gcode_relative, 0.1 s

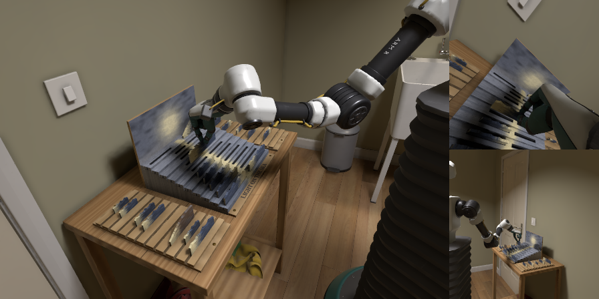R 505 -483 992, -4 -20 -98, 35 -92 17, 0, tips 15 39 124, 16 54 126, 6 45 64, -10 43 57, -22 41 52. Base. Camera 800 118 1354, -44 -73 -52, -84 54 -6

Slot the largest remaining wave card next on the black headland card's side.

G91 G1 X0.7 Y0.0 Z-0.4
